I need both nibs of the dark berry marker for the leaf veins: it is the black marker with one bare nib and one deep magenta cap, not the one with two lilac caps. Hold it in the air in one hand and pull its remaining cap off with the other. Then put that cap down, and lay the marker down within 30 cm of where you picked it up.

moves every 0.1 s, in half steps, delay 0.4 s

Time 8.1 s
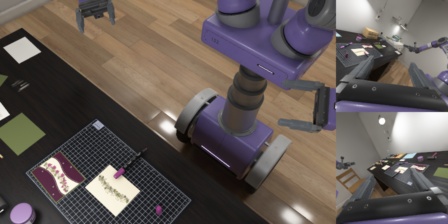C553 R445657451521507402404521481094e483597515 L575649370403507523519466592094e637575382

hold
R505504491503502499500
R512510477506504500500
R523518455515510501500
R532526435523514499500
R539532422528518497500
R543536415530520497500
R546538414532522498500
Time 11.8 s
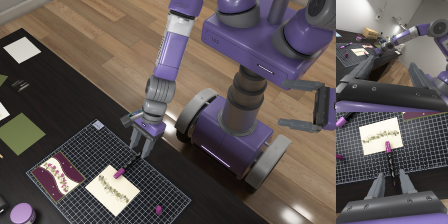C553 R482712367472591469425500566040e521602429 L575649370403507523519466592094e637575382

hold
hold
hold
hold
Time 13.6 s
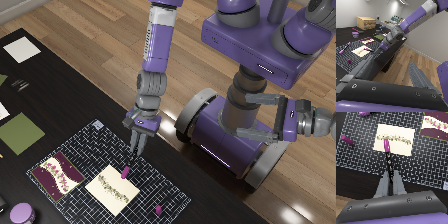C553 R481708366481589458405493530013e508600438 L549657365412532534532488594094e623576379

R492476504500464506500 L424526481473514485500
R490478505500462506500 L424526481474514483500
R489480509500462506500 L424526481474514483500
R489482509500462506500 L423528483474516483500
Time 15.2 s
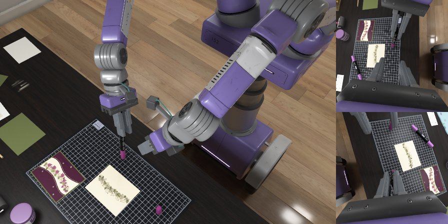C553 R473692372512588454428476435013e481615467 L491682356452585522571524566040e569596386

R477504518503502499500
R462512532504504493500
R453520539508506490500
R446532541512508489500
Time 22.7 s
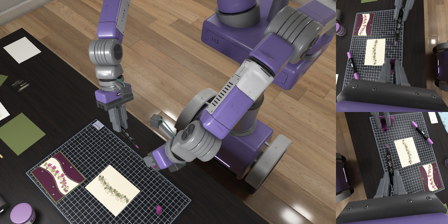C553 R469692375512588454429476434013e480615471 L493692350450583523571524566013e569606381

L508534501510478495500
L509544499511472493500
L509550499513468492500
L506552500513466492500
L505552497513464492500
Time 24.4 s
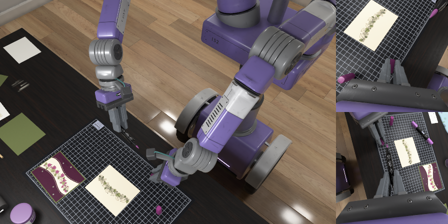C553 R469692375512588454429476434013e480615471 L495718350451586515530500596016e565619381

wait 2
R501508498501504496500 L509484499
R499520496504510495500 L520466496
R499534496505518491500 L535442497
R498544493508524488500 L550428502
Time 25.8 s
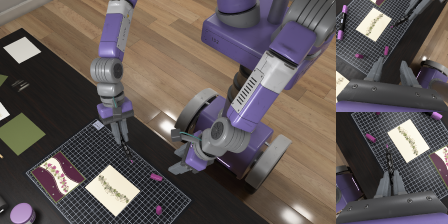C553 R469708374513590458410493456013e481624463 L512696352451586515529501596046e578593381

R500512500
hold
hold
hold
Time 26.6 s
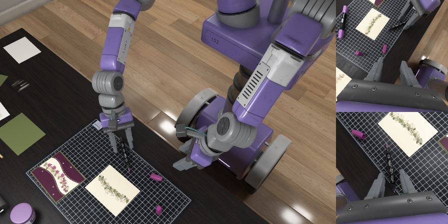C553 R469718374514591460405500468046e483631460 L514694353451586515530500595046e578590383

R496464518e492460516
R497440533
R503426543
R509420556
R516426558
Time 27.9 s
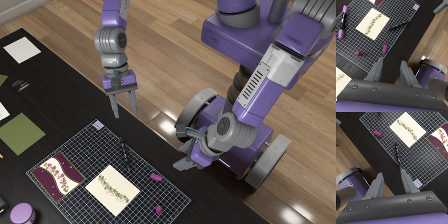C553 R472694391513591460405500468046e480605479 L514694353451586515530500595046e578590382

hold
hold
hold
hold
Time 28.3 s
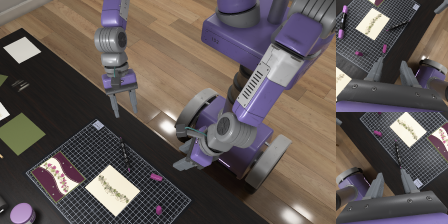C553 R472693391514591460405500468046e480605479 L514694353451586515530500595046e578590382

hold
hold
hold
hold
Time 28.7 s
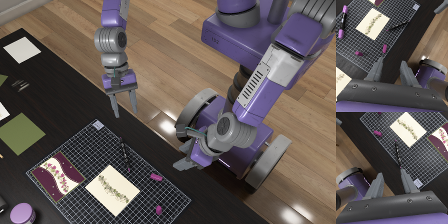C553 R472693391514591460405500468046e480605479 L514694353451586515530500595046e578590382

done
